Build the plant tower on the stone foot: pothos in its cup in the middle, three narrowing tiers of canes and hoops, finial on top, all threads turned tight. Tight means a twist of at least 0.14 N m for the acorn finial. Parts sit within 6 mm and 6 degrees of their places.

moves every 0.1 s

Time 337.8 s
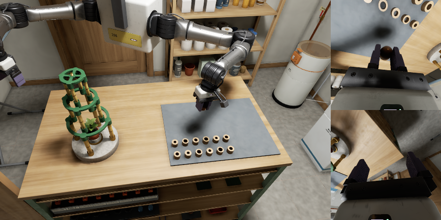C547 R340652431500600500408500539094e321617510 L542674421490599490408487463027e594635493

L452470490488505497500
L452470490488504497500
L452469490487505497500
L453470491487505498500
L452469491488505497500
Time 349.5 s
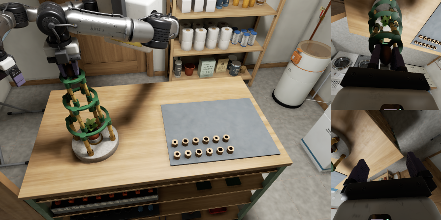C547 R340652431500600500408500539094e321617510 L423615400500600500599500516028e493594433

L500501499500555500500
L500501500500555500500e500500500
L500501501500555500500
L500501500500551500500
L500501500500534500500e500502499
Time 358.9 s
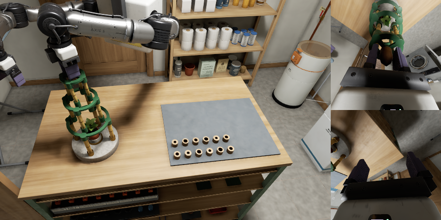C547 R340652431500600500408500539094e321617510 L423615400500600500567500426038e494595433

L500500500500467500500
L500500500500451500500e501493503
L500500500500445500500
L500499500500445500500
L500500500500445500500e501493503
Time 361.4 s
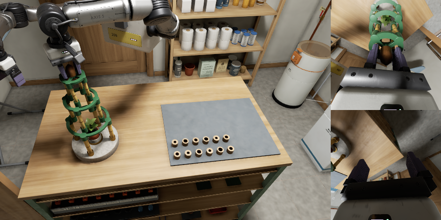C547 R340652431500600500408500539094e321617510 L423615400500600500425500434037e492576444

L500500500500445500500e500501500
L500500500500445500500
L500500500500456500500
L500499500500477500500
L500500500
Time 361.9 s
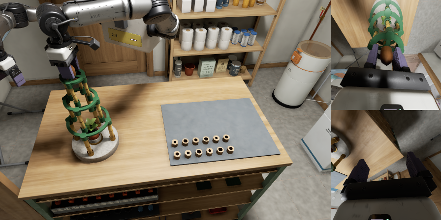C547 R340652431500600500408500539094e321617510 L423615400500600500494500400037e491575444

hold
L500500500500501500494
L500500500
hold
hold
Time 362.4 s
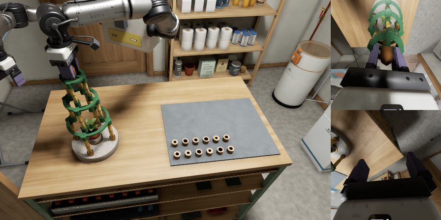C547 R340652431500600500408500539094e321617510 L423615400500600500494500400031e492575444

L500500500500500500494
hold
L500500500500500500494
hold
L500500500500512500494
L500500500500532500500
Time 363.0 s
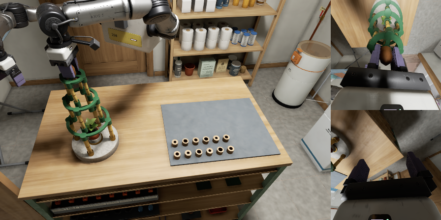C547 R340652431500600500408500539094e321617510 L423615400500600500489500401028e492575444

L500500500500548500500e503507494
L500500500500554500500
L500501500500555500500
L500501500500555500500e503509494
L500501500500555500500
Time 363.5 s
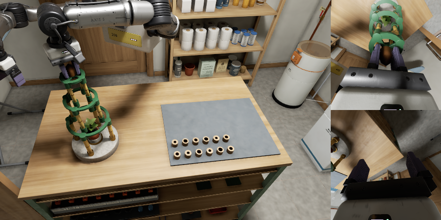C547 R340652431500600500408500539094e321617510 L423615400500600500414500449028e493580441

L500501500500555500500
L500501500500555500500e502508495
L500501500500555500500
L500501500500555499500
L500501500500555499500e500508495
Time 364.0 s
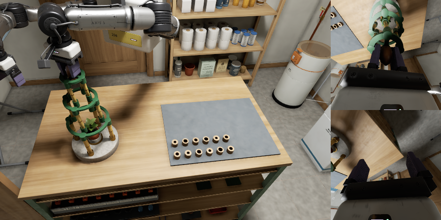C547 R340652431500600500408500539094e321617510 L423615400500600499409500542028e494585438

L500501500501555500500
L500501500501555500500
L500501500500555500500e500507497
L500501500500556500500
L500501500500556500500
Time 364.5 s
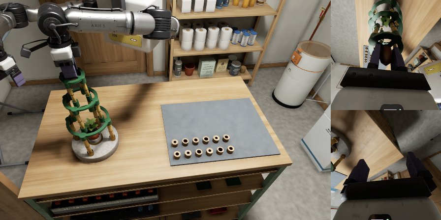C547 R340652431500600500408500539094e321617510 L423615400500600500485500599028e494588436

L500501500500555500500e499506496
L500501501500555499500
L500501500500555499500
L500501500500555500500e499506497
L500501500500555500500
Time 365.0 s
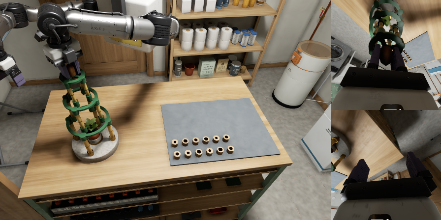C547 R340652431500600500408500539094e321617510 L423615400500600500573500568028e494592434

L500501500500555500500
L500501500500555500500e499505497
L500501500500555500500
L500501500500555499500
L500501500500555499500e499504499
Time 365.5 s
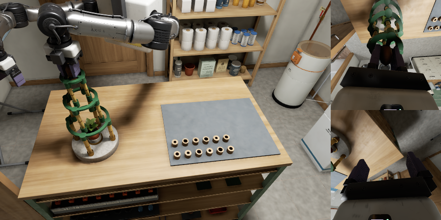C547 R340652431500600500408500539094e321617510 L423616400500600500597500477028e494595433

L500501501500555500500
L500501500500544500500
L500501500500523500500
hold
hold
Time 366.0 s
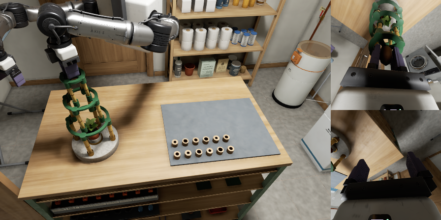C547 R340652431500600500408500539094e321617510 L423616400500600500568500426028e493597432

hold
L500501500500500500510
L500501500500500500509
hold
hold
hold
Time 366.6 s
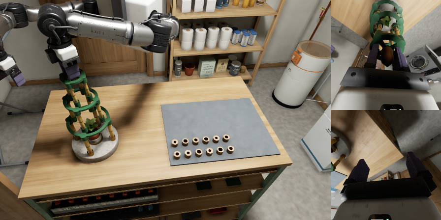C547 R340652431500600500408500539094e321617510 L423616400500600500567500426037e493597432

L500499500
L500499500500488500500
L500499500500467500500e501491504
L500500500500451500500e502484506
L500500500500446500500
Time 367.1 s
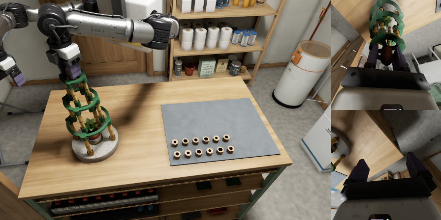C547 R340652431500600500408500539094e321617510 L423616400500600500591500458037e494593434

L500500500500445500500e501491504
L500500500500445500500
L500499500500445500500e501492504
L500500500500445500500
L500499500500445500500
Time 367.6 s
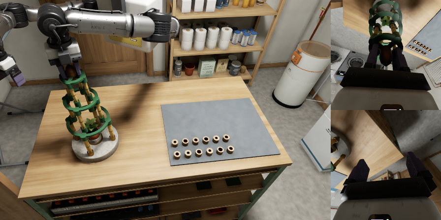C547 R340652431500600500408500539094e321617510 L423616400500600500586500551037e494590435

L500501500500445500500e501493504
L500500500500445500500
L500500500500445500500
L500500500500445500500e500492504
L500500500500446500500
